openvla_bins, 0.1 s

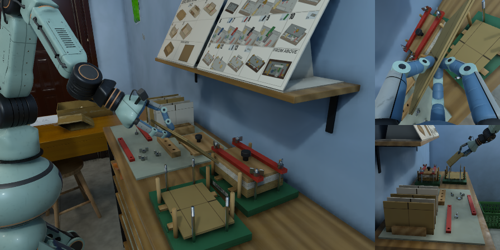R -57 18 743, 82 51 25, -51 86 -8, 3, tips 0 -14 147, 6 4 146, -6 5 146. Base. Camera 513, -4 -94 -35

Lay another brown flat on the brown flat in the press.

134 136 114 129 139 130 0 128 128 128 128 128 128 128 128 128 128 128 128
